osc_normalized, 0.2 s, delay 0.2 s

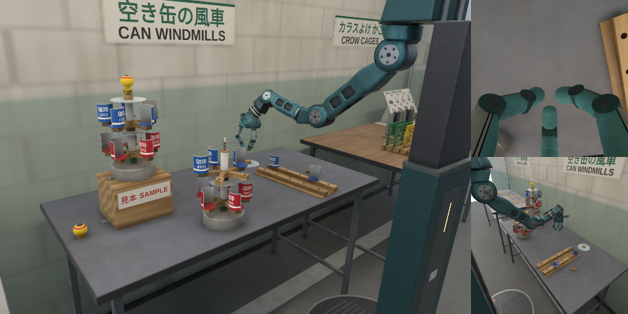R 640 154 182, 5 9 -100, -66 -75 -10, 15, tips 0 -15 153, 14 8 152, -14 8 152. Base. Camera -562 1093 643, 77 -56 -32, -58 -81 2

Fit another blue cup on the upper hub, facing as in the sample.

[0.097, -0.309, -0.118, -0.034, -0.179, -0.195, 0.80, 0.000, 0.000, 0.000, 0.000, 0.000, 0.000, 0.000, 0.000, 0.000, 0.000, 0.000, 0.000]
